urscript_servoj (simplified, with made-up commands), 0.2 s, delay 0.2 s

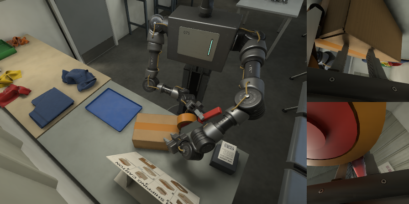R joints 31 1 -94 96 57 -7 -33, 447 174 240, 71 62 34, -25 67 -70, 23. L joints 85 12 -120 57 -31 57 38, 569 36 129, -38 -68 -63, 87 -49 1, 37. Torso joints 796. Base. Camera 949 171 941, -55 -31 -78, -45 89 -4
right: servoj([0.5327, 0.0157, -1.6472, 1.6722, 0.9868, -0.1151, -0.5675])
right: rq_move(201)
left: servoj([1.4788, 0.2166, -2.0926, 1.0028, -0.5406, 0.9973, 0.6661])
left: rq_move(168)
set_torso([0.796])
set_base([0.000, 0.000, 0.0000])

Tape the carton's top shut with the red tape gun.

right: servoj([0.5459, 0.0438, -1.6384, 1.6962, 0.9777, -0.1240, -0.5575])
right: rq_move(255)
left: servoj([1.4672, 0.2050, -2.1027, 0.9894, -0.5404, 0.9834, 0.6644])
set_base([0.000, 0.000, 0.0006])
